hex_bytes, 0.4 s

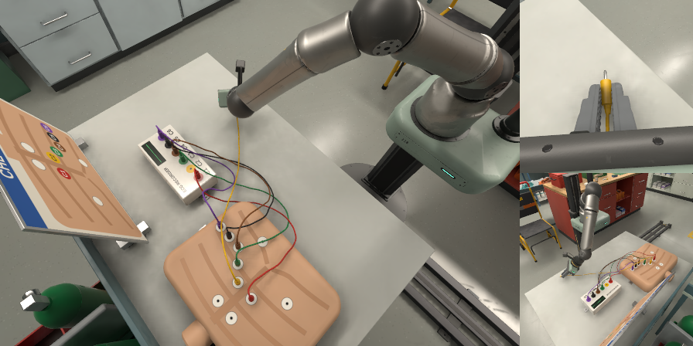R -63 713 645, -14 67 72, 99 6 14, 11. Camera 741, 2 89 45, 100 -2 0

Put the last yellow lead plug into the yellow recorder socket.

8016D04D6ACF68FBC5FEE
